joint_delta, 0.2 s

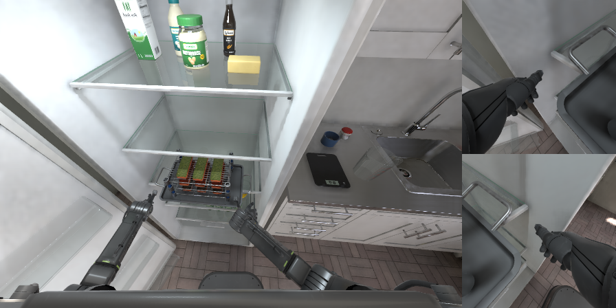R joints 6 8 -47 82 -19 -75 142, 417 -59 -13, 36 37 -86, 19 -93 -32, 0, tips 54 81 67, 19 68 88, 4 70 93, -11 66 89, -27 57 77. L joints -2 26 -7 77 5 -47 92, 456 380 -18, 30 -35 -89, -33 -91 25, 0, tips 54 -81 67, 20 -68 88, 4 -71 93, -11 -66 89, -26 -58 77. Torso joints 929. Base. Head 0 49. Camera 132 2 757, 66 0 -75, 0 -100 0

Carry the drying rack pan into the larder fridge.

R450501470535465531540500t500500500i500499499m500500500r500500500l500501499 L411487514580468517535500t500500500i500501499m500500500r500500500l500500499 B500500500
